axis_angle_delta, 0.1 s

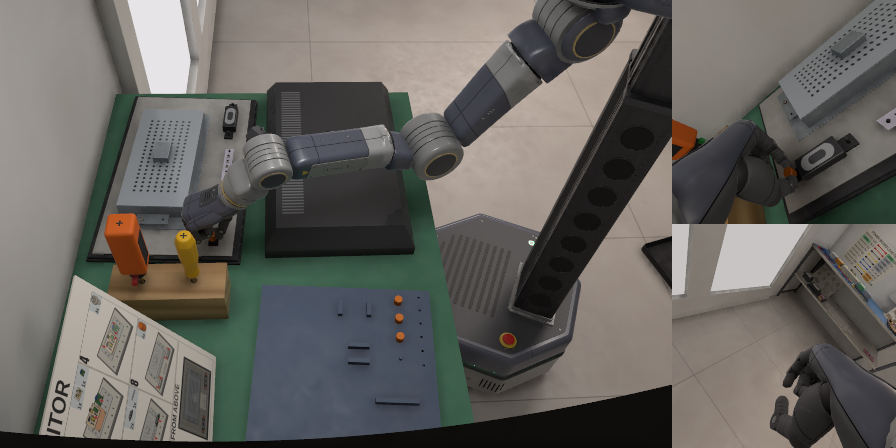R 532 -634 78, 0 0 -100, 73 -69 0, 4, tips 18 33 106, 18 61 108, 7 43 74, -10 40 66, -22 39 60. L 566 555 44, 0 0 -100, -93 -37 0, 2, tips 15 -33 125, 16 -57 126, 7 -43 68, -10 -41 61, -21 -41 55. Base. Camera 146 1099 935, 19 -58 -79, -93 -37 4

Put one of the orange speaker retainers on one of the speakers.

right rotation: 0.96 0.27 0.07 0.1
left position: 0.0 0.0 -0.6; gripper: 0.0; thumb: 0.1 -0.5 -0.1; index: 0.0 0.6 -0.2; middle: 0.0 0.0 0.1; ring: 0.0 0.0 0.0; little: 0.0 0.0 0.0
